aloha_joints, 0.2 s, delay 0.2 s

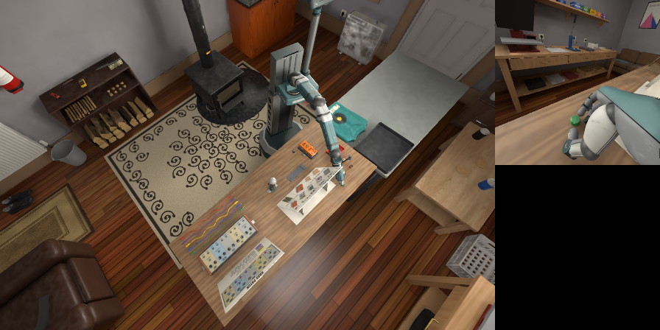R joints 5 71 53 8 48, 876 -37 26, 36 41 -83, 75 -66 0, 17, tips 17 25 106, 17 69 107, 6 44 74. Torso joints 640. Base. Camera 1134 -807 1551, -41 12 -90, 42 90 -7
[0.088, 1.234, 0.919, 0.147, 0.833, 0.17, 0.017, 0.025, 0.106, 0.017, 0.069, 0.107, 0.006, 0.044, 0.074, 0.640, 0.000, 0.000, 0.000]

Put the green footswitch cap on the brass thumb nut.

[0.093, 1.311, 0.783, 0.213, 0.838, 0.17, 0.017, 0.024, 0.106, 0.017, 0.069, 0.108, 0.006, 0.044, 0.075, 0.640, 0.000, 0.000, 0.000]
